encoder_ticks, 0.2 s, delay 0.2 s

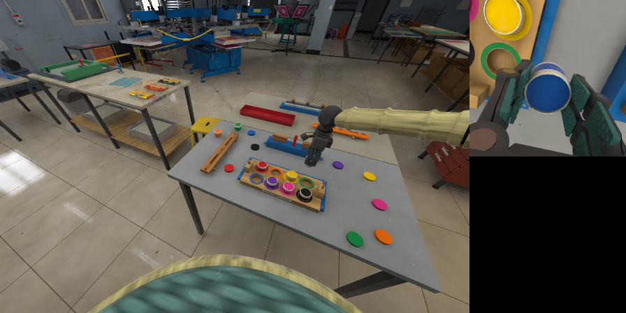R joints 111 41 58 98 103 70 -27, 782 -209 121, 1 0 -100, 98 -20 1, 47. Torso joints 686. Base. Head 14 43. Camera 130 19 679, 70 18 -69, 24 -97 0
3308,2514,2712,3168,3218,2850,1736,47,686,0,0,2048,2207,2542

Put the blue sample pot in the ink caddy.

3311,2453,2735,3225,3225,2842,1851,38,686,0,0,2048,2207,2542
